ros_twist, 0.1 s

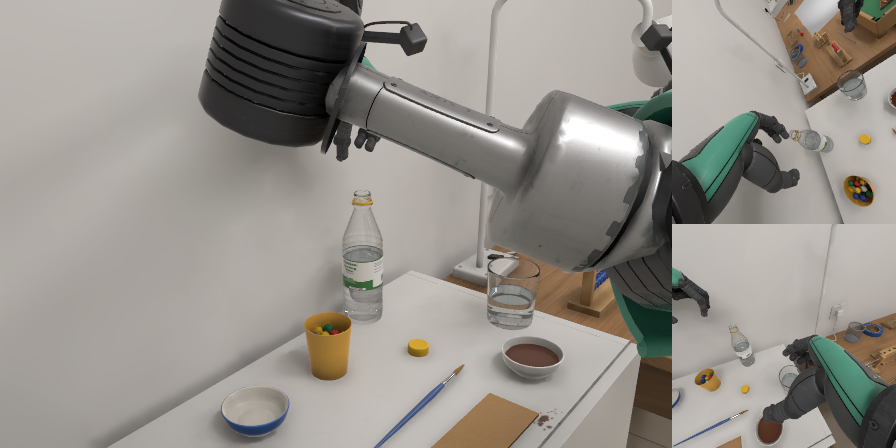R 501 111 273, -6 64 -77, 99 11 1, 86, tips 15 -4 124, 21 97 126, 4 98 125, -12 98 122, -28 98 106. L 547 391 310, 8 17 -98, -84 54 3, 51, tips 15 -15 124, 23 -80 125, 6 -82 125, -10 -41 65, -21 -39 59. Camera -345 477 548, 93 -6 -36, -7 -100 -2

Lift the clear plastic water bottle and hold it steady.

right_twist: {linear: {x: 0.017, y: 0.069, z: -0.100}, angular: {x: 0.74, y: 0.04, z: 0.14}}
right_gripper: {position: 0.086}
right_thumb: {thumb_x: 0.000, thumb_y: 0.000, thumb_z: 0.000}
right_index: {index_x: 0.000, index_y: 0.000, index_z: 0.000}
right_middle: {middle_x: 0.000, middle_y: 0.000, middle_z: 0.000}
right_ring: {ring_x: 0.000, ring_y: 0.000, ring_z: 0.000}
right_little: {little_x: 0.000, little_y: 0.000, little_z: 0.000}
left_twist: {linear: {x: 0.154, y: -0.057, z: -0.075}, angular: {x: 0.17, y: -0.12, z: -0.59}}
left_gripper: {position: 0.057}
left_thumb: {thumb_x: 0.000, thumb_y: 0.000, thumb_z: 0.000}
left_index: {index_x: 0.000, index_y: 0.000, index_z: 0.000}
left_middle: {middle_x: 0.000, middle_y: 0.000, middle_z: 0.000}
left_ring: {ring_x: 0.000, ring_y: 0.000, ring_z: 0.000}
left_little: {little_x: 0.000, little_y: 0.000, little_z: 0.000}
